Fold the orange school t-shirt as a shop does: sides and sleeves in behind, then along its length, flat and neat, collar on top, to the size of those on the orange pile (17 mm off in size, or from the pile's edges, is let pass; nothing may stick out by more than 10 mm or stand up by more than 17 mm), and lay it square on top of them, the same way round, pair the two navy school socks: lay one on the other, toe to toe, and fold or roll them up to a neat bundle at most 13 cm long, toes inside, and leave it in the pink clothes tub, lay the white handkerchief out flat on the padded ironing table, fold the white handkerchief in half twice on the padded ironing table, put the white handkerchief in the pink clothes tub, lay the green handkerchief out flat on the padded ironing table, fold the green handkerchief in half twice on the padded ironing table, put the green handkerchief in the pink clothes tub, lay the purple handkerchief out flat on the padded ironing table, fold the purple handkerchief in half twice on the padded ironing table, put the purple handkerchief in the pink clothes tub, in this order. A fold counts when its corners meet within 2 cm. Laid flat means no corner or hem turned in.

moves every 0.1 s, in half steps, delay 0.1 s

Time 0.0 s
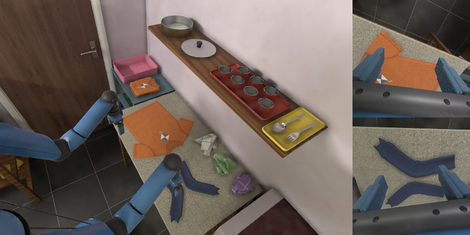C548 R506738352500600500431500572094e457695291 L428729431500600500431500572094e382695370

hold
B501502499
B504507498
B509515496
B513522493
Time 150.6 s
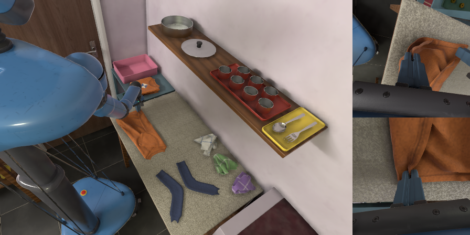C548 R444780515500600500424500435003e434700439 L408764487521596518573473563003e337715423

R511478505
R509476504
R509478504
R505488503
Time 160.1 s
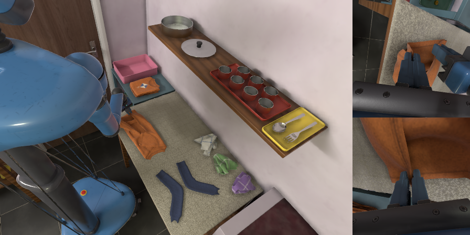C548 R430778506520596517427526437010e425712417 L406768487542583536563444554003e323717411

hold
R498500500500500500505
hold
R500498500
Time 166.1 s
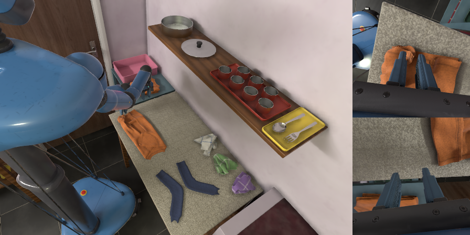C548 R459755525496600497424495435040e442690449 L419772500482598499574514565027e372689452

L492470490501500490512
L491470487501500490500
L491470487501500490513
L489470487501500490500
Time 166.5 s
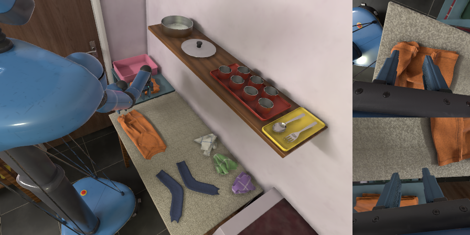C548 R459755525496600497424495435040e442690449 L418765498489599500575508565051e365697447

L489470487501500490512
L489470487499500487500
L491472487499500489500
L494482492
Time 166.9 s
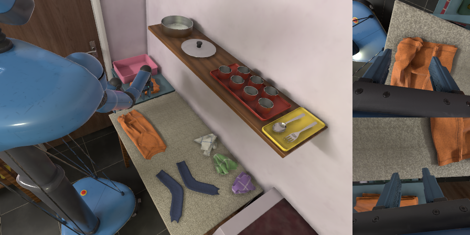C548 R459755525496600497424495435040e442690449 L415759495498600500576501565070e358703442

L497494497500500498500
hold
hold
B499500500
B490498499
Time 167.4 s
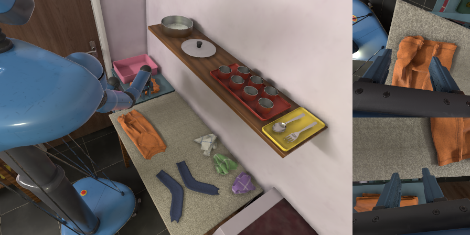C548 R459755525496600497424495435040e442690449 L415757494500600500576500565070e356705441

B476496497
R500494494500500500500 B465494496
B462494496
B469495497
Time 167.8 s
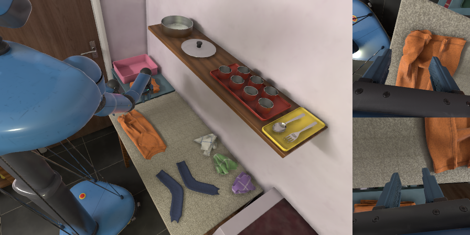C548 R459756513496600496424495436040e442690435 L415758483500600500576500565070e356705427

R499500498 B484497498
L501506513
hold
hold
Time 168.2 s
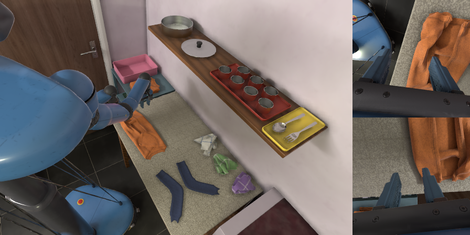C548 R459754503497600498423496436040e442690430 L416756474500600501577499564070e356705423

hold
hold
hold
hold
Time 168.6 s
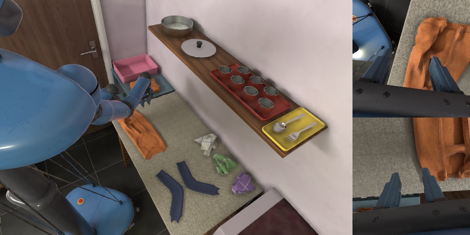C548 R460756506496600496423495436040e442690431 L416758477500600500577500564070e356705424

hold
hold
hold
R500506498e500508500 L500506498e500508500
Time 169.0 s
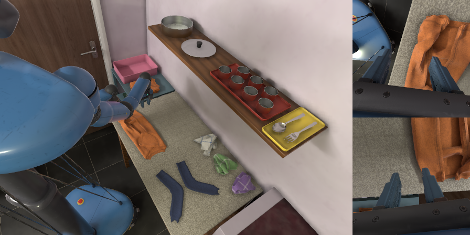C548 R459755506496600496423495436040e442690430 L416757476500600500577500564070e356705423

R500518494e500524500 L500520494e500524500
R499534496e500538500 L499534496e500536500
R500540500e500540500 L500540500e500542500
R501536504e500538500 L501536504e500538500
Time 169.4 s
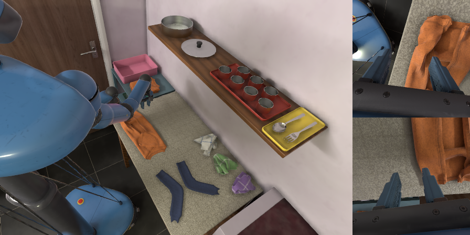C548 R459760505496600497423495436040e442695430 L416762476500600500577500564070e356709423

R499522504e500524500 L500522502e500524500
R500506500
hold
hold
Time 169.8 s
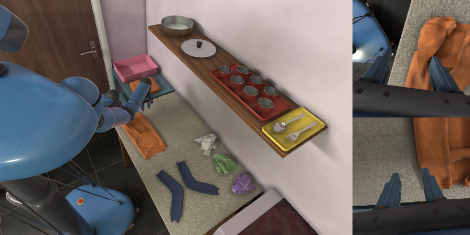C548 R460765506496600496423495436040e442700430 L416767476500600500577500564070e356715423

hold
hold
R493502504500486500500 L500502508498486500500
R484502504500470500500 L497500512499470498496
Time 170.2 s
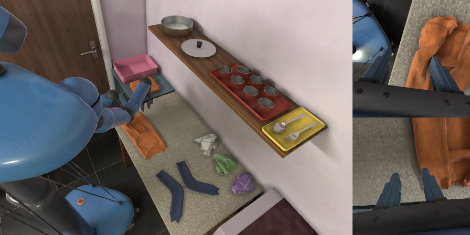C548 R459765506496600496424495435040e442700431 L416767476500600500576500565070e356714424

R482502506500466500500 L497498512499466498500
R482500506500466500500 L495500511499466498494
R483500504500466500500 L497500512499466498500
R484502504500466500503 L497500512499466498500
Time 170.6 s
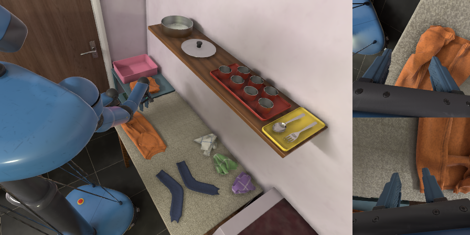C548 R456766507497600496441495419040e440699432 L415767479502600499559500581070e356714425

R484502506500466500500 L497500512499466498500
R483500508500468500500 L497500512499466498496
R484500506500468500500 L497500512500468498500
R482502506500466500500 L497500512500468498500
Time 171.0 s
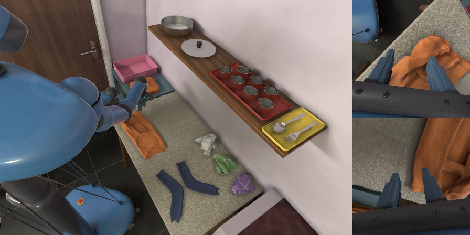C548 R452766508499600495467495406043e438698433 L414768482504600499532500595060e355714426

R483502504500466500500 L495500511499466498500
R484500504500466500500 L497498512499466498496
R484502506500466500500 L497500512499466498500
R482502506500466500500 L497500512499466498500
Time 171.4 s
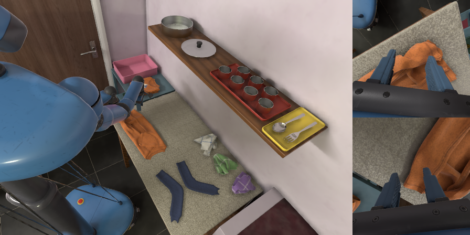C548 R449766509500600494490494401043e437697434 L414768484506600499510500600056e355713427

R482500506500468500500 L497500514499468498500
R484500506500468500500 L497500514499468498496
R484502506500466500500 L497500512499466498500
R484502506502466500503 L497498512499466498500
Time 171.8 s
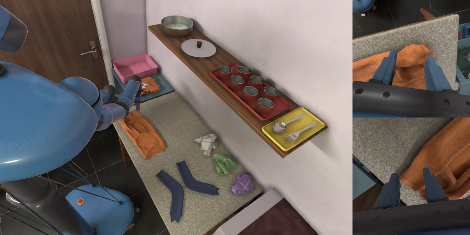C548 R445767511501600494516494401043e435696436 L413768487508600500484502599052e354713428

R484502506502466500500 L497498512499466498500
R482502506500466500500 L497500512499466498496
R482500506500468500500 L497500512499468498500
R484500506500468500500 L497500514499468498500
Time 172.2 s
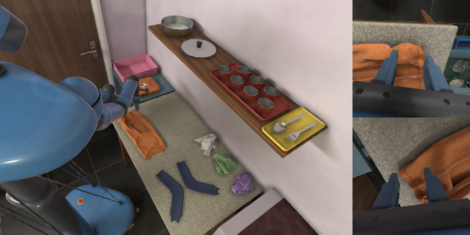C548 R441767512503600496541495409046e432695436 L412768490509600501458503591048e354713429

R484502506500466500500 L497500514499466498500
R484502504500468500500 L497500512500468498500
R491500504500482500500 L499500506500480498500
R498498501500494500500
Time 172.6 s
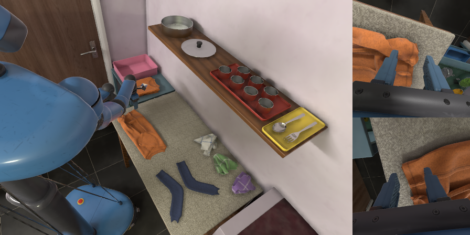C548 R437768514504600496563495423046e431694437 L412768493511599503437505577048e354712430

hold
hold
hold
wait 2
R500498498 L499498498
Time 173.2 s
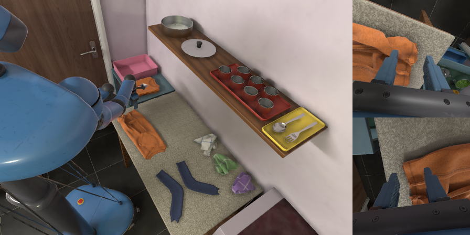C548 R437768514504600496565495424046e430694438 L412768493511599503435505576048e353713430

hold
hold
R500500500
hold
R498504501502500500500 L501504502
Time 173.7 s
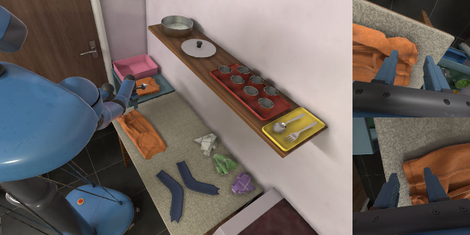C548 R437768514504600496565495424046e430694437 L412768493511599503435505576048e353713430

R494514500504500501500 L503514503502500499500
R490520499504500501500 L505520503
R488520499506500501500 L505522503500500498500
R487520501506500501500 L505520505503500497500
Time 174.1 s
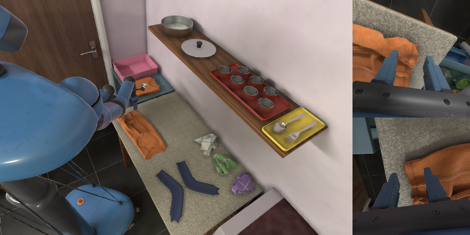C548 R436771514503600499565497424046e430695437 L413771493512599504435505576048e353713430

R489522501506502501500 L505520503
R491524502 L504524501
R496530499 L501528502500500498500
R500530500 L500530500
